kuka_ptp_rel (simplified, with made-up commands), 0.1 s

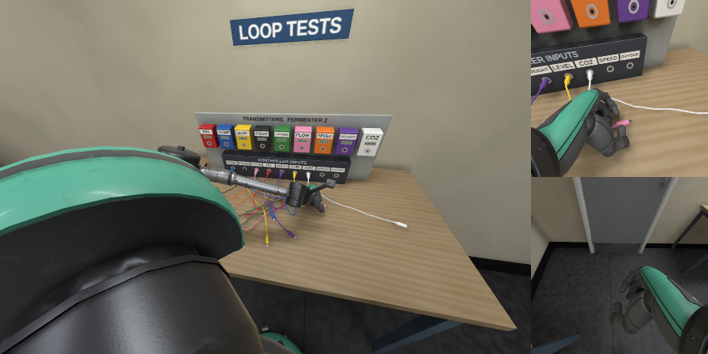R joints -4 38 22 130 22 -99 87, 420 -418 177, 38 26 -89, 26 -95 -17, 10, tips 18 29 106, 18 65 108, 7 43 74, -10 40 66, -22 39 59. L joints 43 68 -70 104 13 -45 125, 529 315 16, 37 -36 -86, -70 -72 0, 10, tips 18 -29 107, 18 -65 108, 6 -43 74, -10 -40 66, -21 -39 59. Torso joints 293. Base. Head 51 37. Camera 88 68 558, 45 63 -64, 78 -62 -6

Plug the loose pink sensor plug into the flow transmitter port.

L: PTP_REL {A1 -0.41, A2 -0.62, A3 -0.01, A4 -0.99, A5 -0.62, A6 0.52, A7 0.27}
L: GRIP(10.4)
